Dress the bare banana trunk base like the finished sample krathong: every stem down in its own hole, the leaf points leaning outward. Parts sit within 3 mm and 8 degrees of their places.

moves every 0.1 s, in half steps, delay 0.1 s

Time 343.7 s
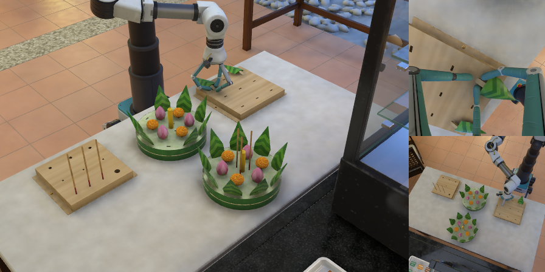C538 R509760644499600499436500577021t500483667i515508667m485508667e420671654

R507474496t500494500i505503500m495503500
R511450491496506501500t500490500i508505500m492505500
R505436497483526501500t500492500i507504500
R492444514469550499500
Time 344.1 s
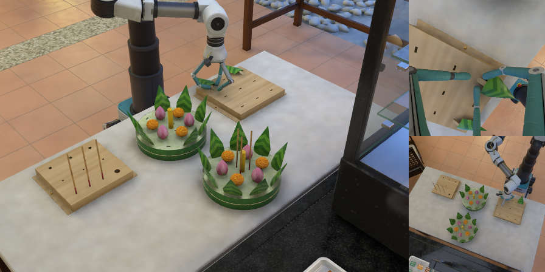C538 R511755642499600497437501578036t500475667i521512667m479512667e421669653

R477458528458568493500
R470472537454576486500
R469482541453578477500
R468488543453578469500
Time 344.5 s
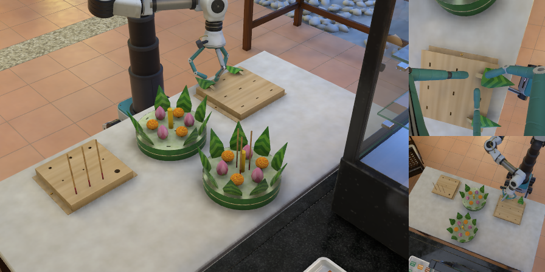C538 R507748645498597474472524593040t500474667i523513668m477513667e416672654

R468490543457576457500
R469494541459572448500
R467498538466568439500
R469502541470564432500
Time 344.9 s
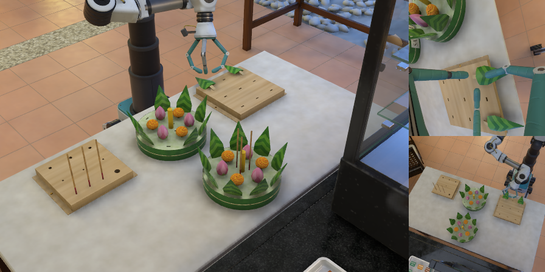C538 R502746650505586450524548585040t500474667i523513668m477513667e410683659

R469506539479558427500
R469510541487552421500
R467516538494548417500e408552541
R467522540501542415500e401544543
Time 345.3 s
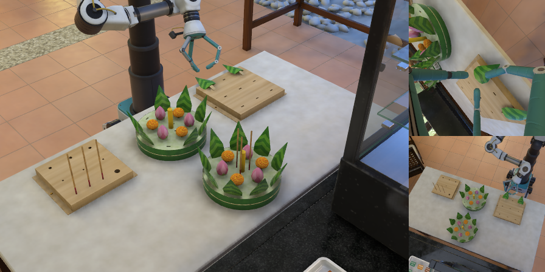C538 R497747655521574436570534563040t500474667i523513668m477513667e397694666

R469528539509538415500e395536543
R469536539517534415500e392528546
R476540532525528418500e395518543
R484544524527524425500e407510537
